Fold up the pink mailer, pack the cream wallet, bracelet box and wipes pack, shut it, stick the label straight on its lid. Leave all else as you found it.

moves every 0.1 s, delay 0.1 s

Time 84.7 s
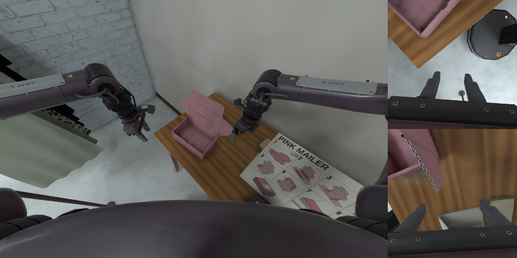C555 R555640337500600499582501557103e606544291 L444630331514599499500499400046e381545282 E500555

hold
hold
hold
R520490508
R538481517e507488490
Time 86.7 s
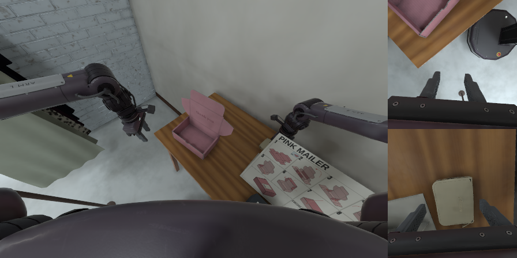C555 R611669339500600500581500558103e618557278 L444630331514599499500499400046e382544282 E500555

hold
hold
hold
R499499499
R498499500
hold
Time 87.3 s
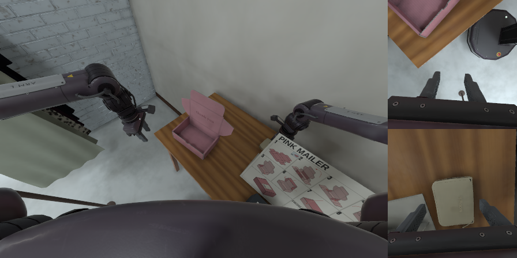C555 R611670339500600500581500558103e618558278 L444631331514599499500499400046e382545282 E500555

hold
hold
R503510496500499500500
R507521494500498500500
R505524496
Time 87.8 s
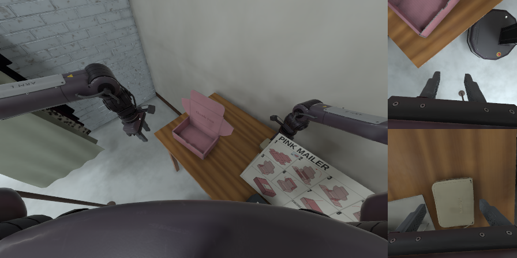C555 R611671339500600500581500559103e618558278 L444631331514599499500499400046e382545282 E500555

R501520498
R499511499
hold
hold
R500499499500500500497
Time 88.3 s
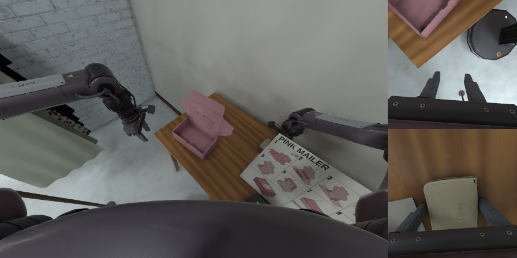C555 R613680338500600500580500559103e616563280 L444631331514599499500499400046e382544282 E500555

R500499499500500500497
hold
R499499499500500500497
hold
R499499499500500500497
